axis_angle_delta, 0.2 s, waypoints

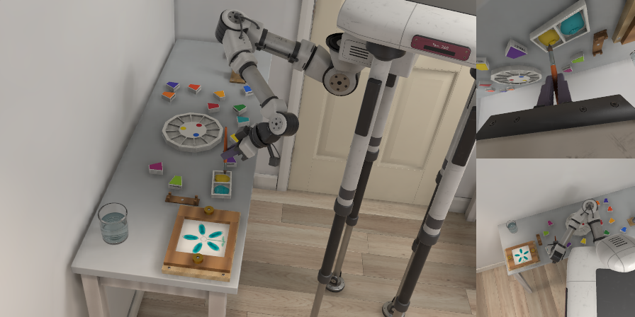R 466 313 111, 72 8 -69, -12 99 -1, 9. Base. Camera -74 1442 1099, 32 -71 -63, -89 -44 5

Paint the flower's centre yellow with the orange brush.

position: 0.3 0.0 -0.6; rotation: 0.33 0.74 0.59 0.3; gripper: 0.0
base: 0.0 0.1 0.0
